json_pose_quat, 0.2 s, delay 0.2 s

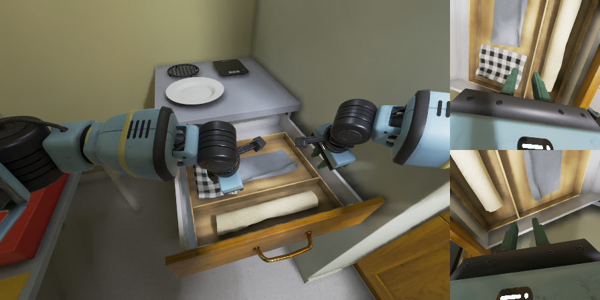R 563 -288 921, 35 -12 -93, 92 26 31, 30. L 492 -20 921, 35 -16 -92, -92 -24 -30, 30. Base. Head 0 45. Camera 185 0 1337, 71 0 -70, 0 -100 0
{"right": {"position": [0.563, -0.288, 0.921], "rotation": [0.178, 0.607, 0.772, 0.060], "gripper": 0.030}, "left": {"position": [0.492, -0.020, 0.921], "rotation": [0.047, -0.763, 0.616, -0.188], "gripper": 0.030}, "base": [0.000, 0.000, 0.000], "head": [0.000, 0.779]}

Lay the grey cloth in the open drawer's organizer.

{"right": {"position": [0.509, -0.275, 0.982], "rotation": [0.140, 0.606, 0.781, 0.047]}, "left": {"position": [0.433, 0.024, 0.982], "rotation": [0.028, -0.772, 0.615, -0.157]}}
